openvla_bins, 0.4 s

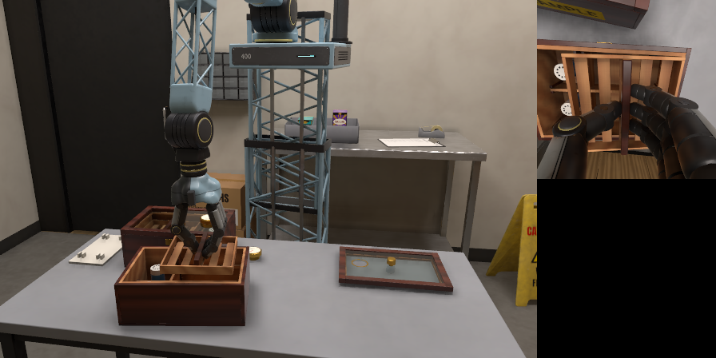R -159 156 1029, 6 96 28, 100 -5 -3, 7, tips 0 -18 176, 30 12 178, 0 12 178, -30 13 178. Base. Camera 1394, 0 -96 -28

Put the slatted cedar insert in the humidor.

133 132 129 128 128 128 0 128 128 128 128 128 128 128 128 128 128 128 128 128 128 128
